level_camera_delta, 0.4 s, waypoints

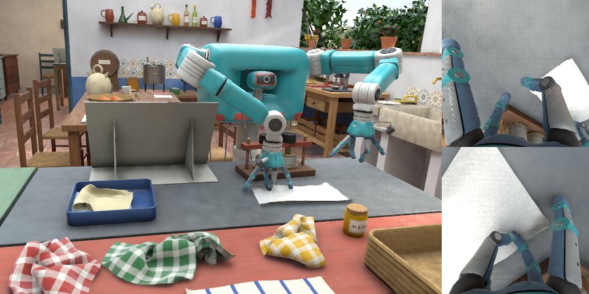R 174 440 1141, 0 100 0, -24 0 97, 0, tips 0 -3 122, 79 0 121, 0 4 122, -75 0 122. L 473 346 1211, 1 100 0, 24 0 -97, 28, tips 0 21 123, 96 0 108, 0 -21 123, -96 0 108. Base. Camera 452, 1 26 96, 100 -4 0

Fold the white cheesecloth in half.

R518501503t500527477i504500498m500464463r500500500 L500500500500500500499t500501500i500500500m500500499r501500500
